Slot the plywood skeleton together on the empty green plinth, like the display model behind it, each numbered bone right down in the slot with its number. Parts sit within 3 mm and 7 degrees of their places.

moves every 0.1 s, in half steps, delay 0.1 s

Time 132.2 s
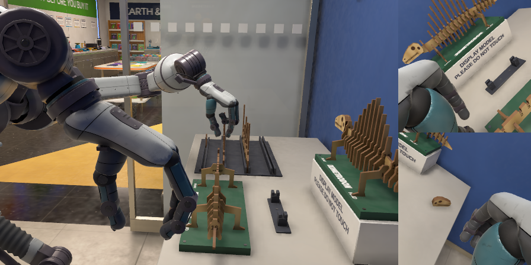C516 R481561351500600499600500493050t522523653i530593655m506594654e355548319 L521576519506600495406508533004t521460653i524424655m509446593e441554629

L509510580502464501500
L509514580502462501500
L510516581504464502500
L510520581504466502500e472500525
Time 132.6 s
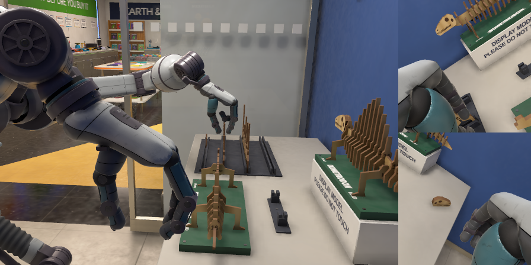C516 R481561351500600499600500493050t522523653i530593655m506594654e355548319 L523578537506600498400506506004t521460653i524424655m509446593e434553635

L509524578503474499500e466498527
L508528567503486499500
L504532541502494501500
L503534514
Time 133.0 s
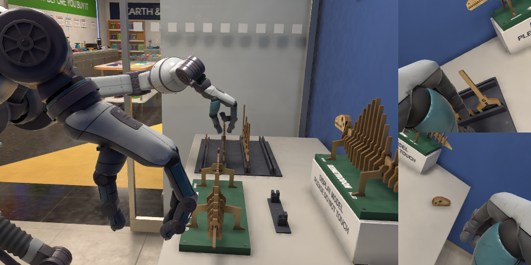C516 R481561351500600499600500493050t522523653i530593655m506594654e355548319 L525583554506600500401506487004t521460653i524424655m509446593e427554641

L502532501
L501528498
L498516499
hold
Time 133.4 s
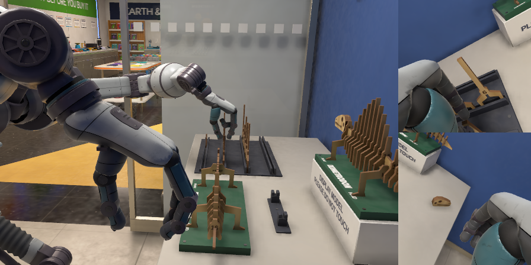C516 R481561351500600499600500493050t522523653i530593655m506594654e355548319 L525590555506600500401506486004t521460653i524424655m509446593e425556642

L500500500
hold
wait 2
Lt500499500i500503500
L500502500t501495500i501506500
